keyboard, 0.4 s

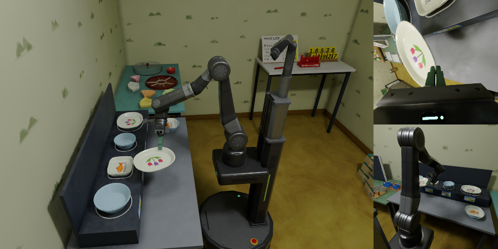R -152 850 1103, -2 78 -63, 3 63 78, 2. Base. Camera 1055, -1 54 84, 100 1 0

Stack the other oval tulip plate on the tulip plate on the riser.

> a9 r3 w66 e16 x2
